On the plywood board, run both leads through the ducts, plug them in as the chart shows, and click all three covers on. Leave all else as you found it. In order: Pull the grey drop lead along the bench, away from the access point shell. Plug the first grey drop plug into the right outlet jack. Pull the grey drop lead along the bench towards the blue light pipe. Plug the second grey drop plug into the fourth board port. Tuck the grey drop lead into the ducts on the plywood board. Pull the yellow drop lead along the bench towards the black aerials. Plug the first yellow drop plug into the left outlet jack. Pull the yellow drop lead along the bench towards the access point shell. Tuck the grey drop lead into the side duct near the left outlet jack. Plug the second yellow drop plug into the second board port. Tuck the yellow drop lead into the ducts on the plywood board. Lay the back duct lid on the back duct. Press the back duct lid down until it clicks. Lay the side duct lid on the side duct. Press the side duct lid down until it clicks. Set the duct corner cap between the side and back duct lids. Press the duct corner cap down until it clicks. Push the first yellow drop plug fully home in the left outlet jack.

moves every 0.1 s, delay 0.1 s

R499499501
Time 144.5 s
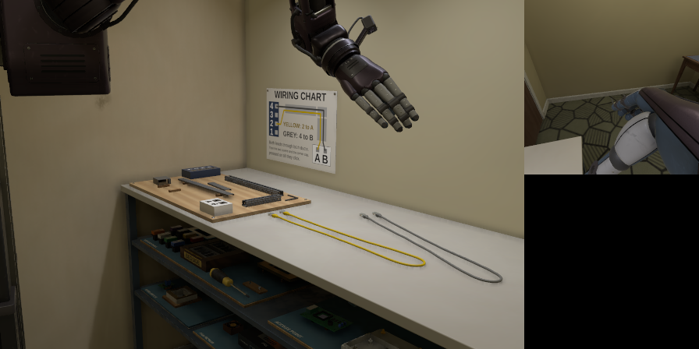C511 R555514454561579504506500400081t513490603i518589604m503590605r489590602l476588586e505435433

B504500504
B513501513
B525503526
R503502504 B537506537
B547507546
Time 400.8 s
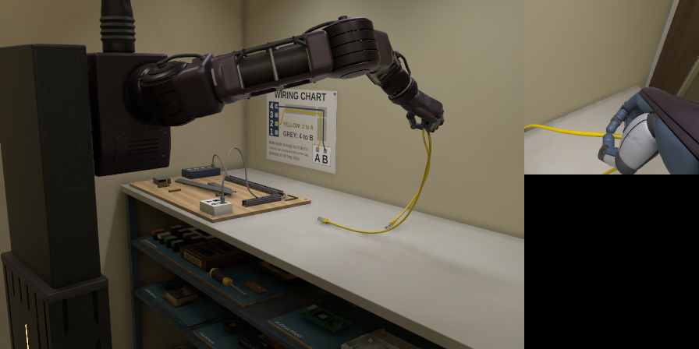C511 R597534548515583553595504468000t515529591i516543592m505538553r492536547l482535543e537488472

R514546480493497501500
R514546480493498501500
R514546479492498500500
R514546480492497500500
R514546480493497501500
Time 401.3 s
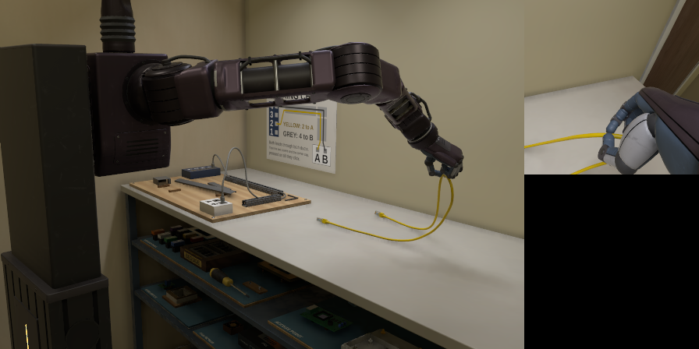C511 R604557538511590543596502472000t515529591i516543592m505538554r492536548l482535543e539498472

R513547480494498501500
R512548482495498500500t501507496i502492495m500500499
R510549484496499500500t501508496i502491494r500500499
R509550486t501510495
R508551488i502490493
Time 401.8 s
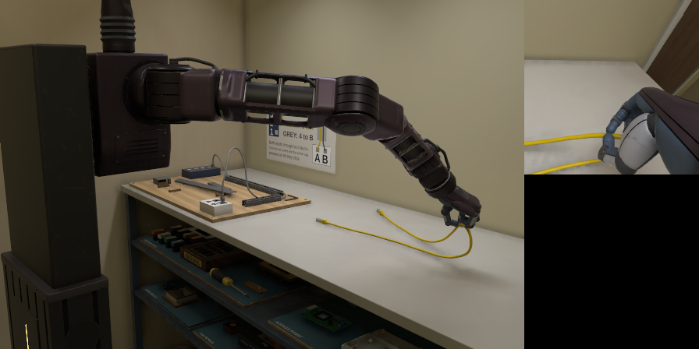C511 R612586527508594533597501476000t515529591i516543592m505538553r492536547l482535543e540512477

R506547490t501512494i502489492
R503530494
Ri502489492l500500499
Rt501510495i502490493
Rt500507496i501493495
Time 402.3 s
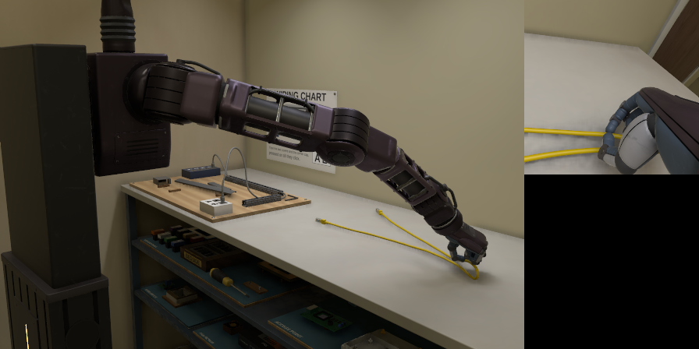C511 R615602523508594533597500476000t515530591i517543592m505538553r492536547l482535543e538527484

Rt500506497i501494496
Rl500500501
Rt500503498i500499497m500500502r500500501
Rt500496499i499508499m500499506r500498505l501499502
Rt499492499i498514499m500500506r500499505l501498506
Rt499491500i498514500m500500504r500499504l501499504
Rm500500502l500499503
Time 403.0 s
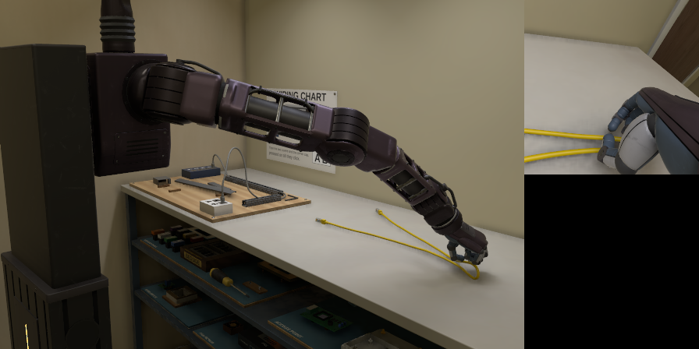C511 R615602523508594533597500476004t514527590i515549591m505537557r492535551l482534545e538527484

Rm500499504r500500502l500500503
Rl500500504
Rr500500502l501500504
hold
hold
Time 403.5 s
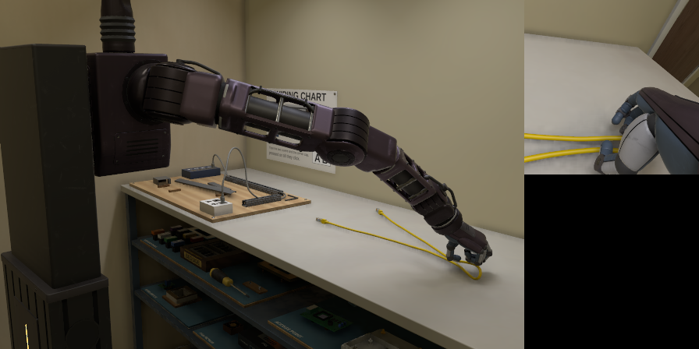C511 R615602523508594533597500476014t514521590i514558591m505536562r492535554l482533551e538527484

Rr500499501
hold
R499500500
Rl500499500
hold
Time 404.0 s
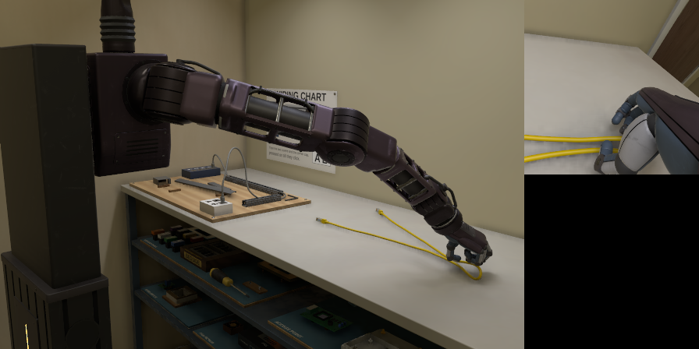C511 R615602523508594533597500476014t514520590i514558591m505536562r492534555l483533552e538527484

Rt500501500l500499499
hold
R498497500l500500499
R497488500l500500499
R494478500500499500500l500500499e505479485
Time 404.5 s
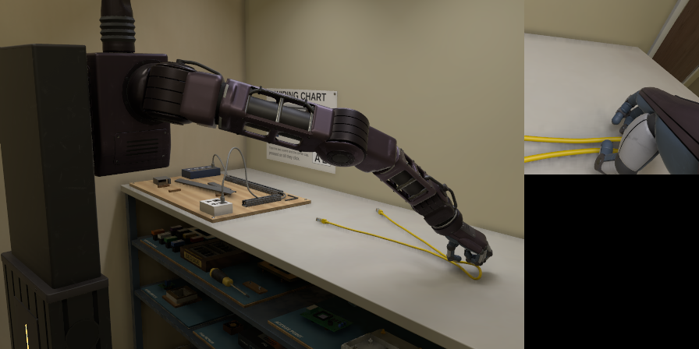C511 R615601523508594533597500476014t514521590i514558591m505536562r492534555l482532551e538527484

R483471501501497499500l500500499e505470472
R472468501503495499500e502469461
R464467502505493499500l500501499
R464469502505493500500
R477481502503495500500
